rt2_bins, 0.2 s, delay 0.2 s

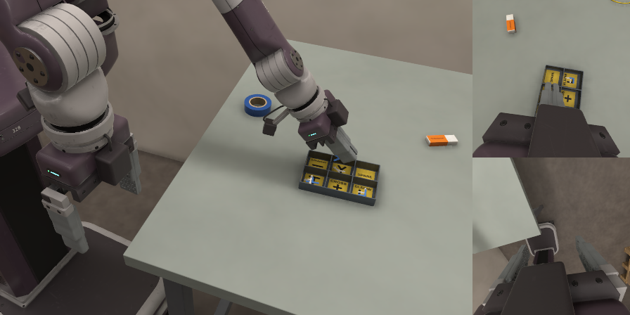R 412 -189 198, 0 0 -100, 0 -100 0, 94. L 625 218 54, 60 21 -77, 19 -97 -12, 3. Camera 719 -446 632, -32 66 -68, 89 45 1

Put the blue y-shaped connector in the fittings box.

0 128 128 128 128 128 128 0 129 128 120 128 128 129 255
